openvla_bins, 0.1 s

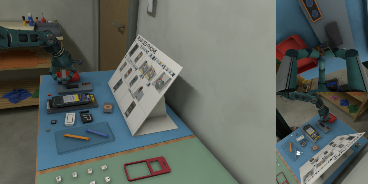R -372 -49 986, -10 86 50, -58 36 -73, 17, tips 0 -17 136, 15 8 136, -14 8 136. Base. Camera 498, 9 -86 -49

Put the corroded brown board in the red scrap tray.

128 129 128 128 128 128 29 128 128 128 128 128 128 128 128 128 128 128 128
